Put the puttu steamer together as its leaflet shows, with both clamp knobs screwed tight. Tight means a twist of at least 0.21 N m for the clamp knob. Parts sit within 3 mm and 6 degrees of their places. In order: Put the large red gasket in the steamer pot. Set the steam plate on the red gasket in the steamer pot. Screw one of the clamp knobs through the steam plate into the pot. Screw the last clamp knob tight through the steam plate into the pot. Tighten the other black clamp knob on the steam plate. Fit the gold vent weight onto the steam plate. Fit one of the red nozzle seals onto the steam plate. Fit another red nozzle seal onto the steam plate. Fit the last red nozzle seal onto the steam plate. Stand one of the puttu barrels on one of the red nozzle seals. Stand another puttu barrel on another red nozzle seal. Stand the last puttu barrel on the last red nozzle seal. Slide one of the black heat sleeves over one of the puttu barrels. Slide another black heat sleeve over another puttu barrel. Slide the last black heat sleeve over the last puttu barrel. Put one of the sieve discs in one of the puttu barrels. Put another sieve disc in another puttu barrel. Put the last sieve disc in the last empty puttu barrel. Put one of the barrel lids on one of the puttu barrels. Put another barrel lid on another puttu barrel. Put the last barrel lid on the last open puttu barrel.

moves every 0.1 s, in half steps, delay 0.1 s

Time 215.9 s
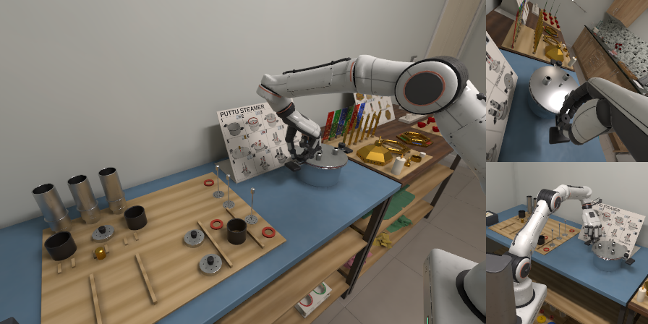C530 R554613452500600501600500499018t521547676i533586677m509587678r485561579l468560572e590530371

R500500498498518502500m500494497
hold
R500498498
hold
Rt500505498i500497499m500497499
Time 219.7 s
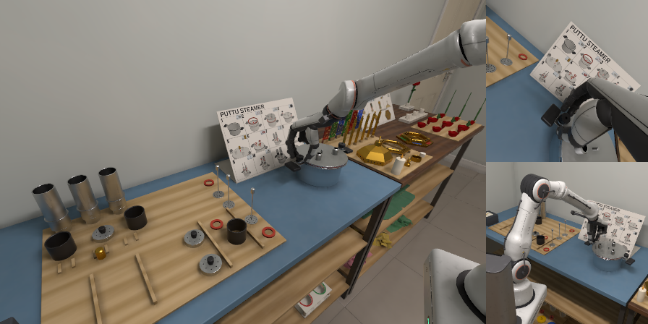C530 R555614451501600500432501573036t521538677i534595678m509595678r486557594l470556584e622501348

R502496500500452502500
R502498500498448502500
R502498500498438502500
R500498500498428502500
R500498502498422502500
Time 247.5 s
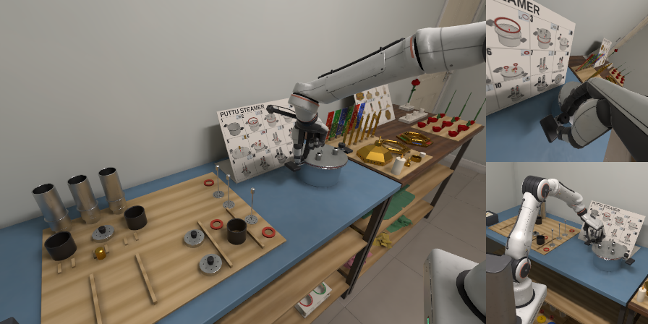C530 R555614451501600499540501592036t521538676i534595678m508595678r486557594l470556584e607506351

R502496496502422502500
R504496498502434504500
R504496500500448504500
R504496500500456502500
R504498502502460502500
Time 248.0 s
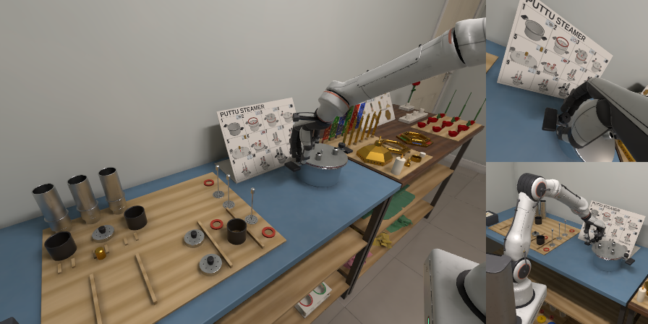C530 R555614450501600499478501598036t521538676i534595678m508595678r486557594l469555585e619501345

R504498502502464504500
R504496500500468502500
R504496500500470502500
R502498500500468502500
R502498502500468502500
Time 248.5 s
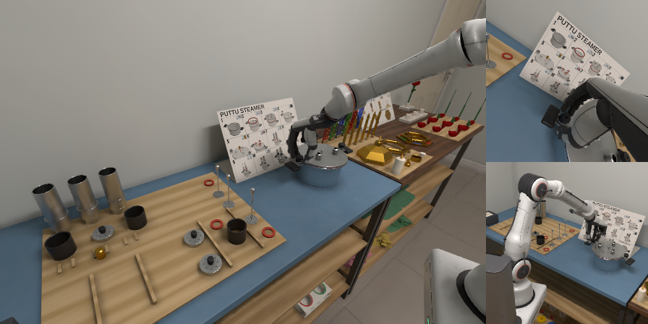C530 R555614450501600500448501585036t521538676i534595678m508595678r486557594l469555585e622500346

R502498502498468502500
R502498500498466502500
R502498500500462502500
R500496500500456502500
R502498500498450502500
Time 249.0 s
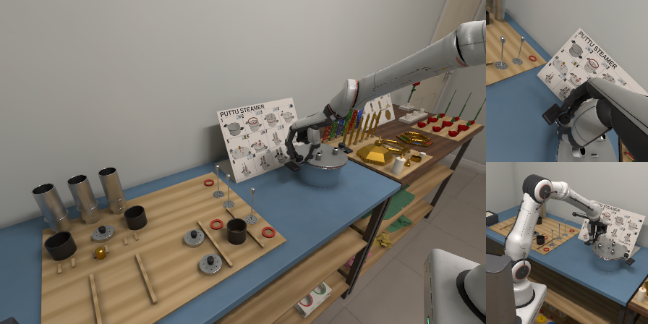C530 R555614451501600500422501563036t521538676i534595678m508595678r486557594l469555585e623502350

R502498502498446502500
R502498502498436502500
R500498500498424502500
R500498502498418502500
R502498502498414500500
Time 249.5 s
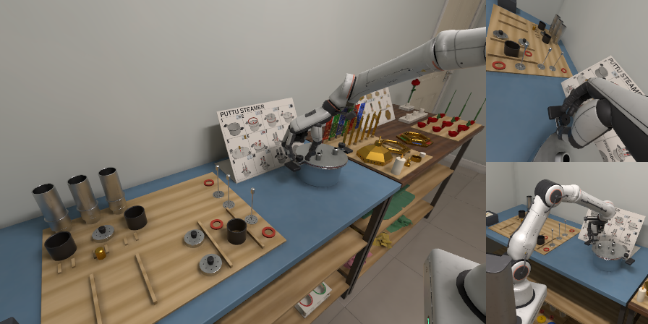C530 R555614451501600501400501506036t521538676i534595678m508595678r486557594l470555585e621508362

R502500502496412500500
R502500500496420500500
R502500500496438498500
R500500498496468498500
hold
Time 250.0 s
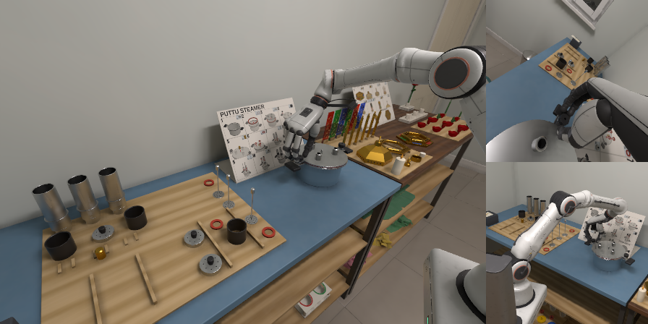C530 R555614452500600501420500441036t521538676i534595678m508595678r486557594l469555585e615524380

hold
hold
Rt501504500i500496500m500495499
Rm500494499
Rt500504500i500495500
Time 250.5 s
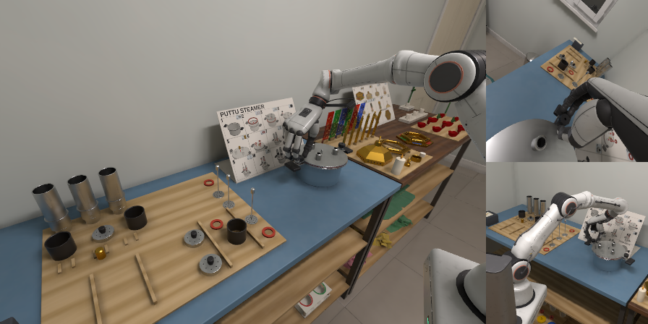C530 R555614452500600500420500440032t521540676i534593678m508593678r486557594l469555585e614526382

Rt500503500i500495500m500496500
Rt500503500i500495500m501496500
Rt500503500i500497500
Rt500504500m500498500
Rt500506498i499498499m500498499r500500499l501500499
Rt501511497i499495498m499495498r500500496l501501496
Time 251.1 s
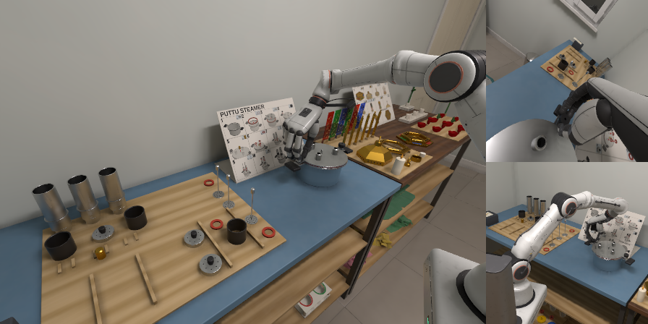C530 R555614452500600500420500440021t521544677i534586678m509587678r486557594l470555585e614526382

Rt501509497m500496498
R502496498500508500500t501510497m500496498r500500496l501501496
R502496496500532500500t501511497i499496499m500496498r500500496l501501496
R502496496502556500500t501512497i499495499m500495498r500500496
R502496496502576500500t502514496i499494498m499494498r500501496l500501497
